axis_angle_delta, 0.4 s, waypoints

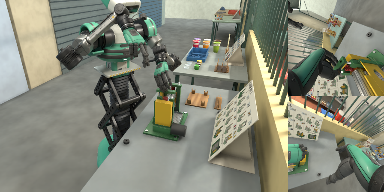R 506 -220 422, 0 0 -100, 100 -8 0, 96, tips 15 -12 123, 24 105 124, 6 106 125, -10 40 66, -21 39 59. L 525 -67 247, 49 10 -87, -46 88 -16, 17, tips 15 -31 124, 20 -64 126, 4 -62 125, -12 -55 121, -27 -59 109. Base. Camera 1243 -782 706, -70 56 -44, 63 78 -1

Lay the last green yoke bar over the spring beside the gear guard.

right position: 0.0 0.0 0.0; thumb: 0.0 0.0 0.1; index: 0.0 0.0 0.0; middle: 0.0 0.0 0.0; ring: 0.0 0.0 0.0; little: 0.0 0.0 -0.1
left position: 0.0 0.0 -1.0; rotation: -0.07 -0.96 -0.27 0.1; gripper: 0.2; thumb: 0.4 -2.0 -0.7; index: 0.0 1.7 -0.6; middle: 0.0 0.3 -0.1; ring: 0.0 0.0 0.0; little: 0.0 -0.1 0.0
base: 0.0 0.0 0.0
